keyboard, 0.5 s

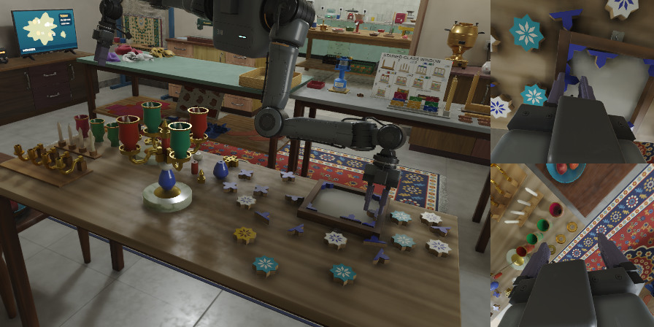R -581 309 1594, -26 95 -17, -47 3 88, 94. L 402 557 940, -14 95 -27, -89 0 45, 29. Base. Camera 605, 2 42 91, 100 -6 0

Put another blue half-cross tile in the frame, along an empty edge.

L> f6 z15
